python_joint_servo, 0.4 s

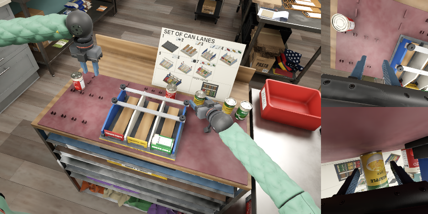R joints 97 55 -104 106 -115 12 27, 895 -170 49, 66 67 -34, -71 70 -1, 75. L joints 114 57 -92 115 -71 100 -105, 658 271 196, 0 0 -100, 26 -97 0, 40. Torso joints 526. Camera 190 -282 756, 60 27 -75, 48 -87 7
right.servo_j([1.686, 0.965, -1.812, 1.857, -2.011, 0.205, 0.473])
right.gripper.move(0.075)
left.servo_j([1.981, 0.993, -1.601, 2.007, -1.237, 1.752, -1.837])
left.gripper.move(0.040)
torso.move(0.526)

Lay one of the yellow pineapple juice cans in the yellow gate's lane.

right.servo_j([1.689, 0.963, -1.816, 1.856, -2.003, 0.204, 0.469])
right.gripper.move(0.042)
left.servo_j([1.981, 0.993, -1.602, 2.006, -1.237, 1.752, -1.837])
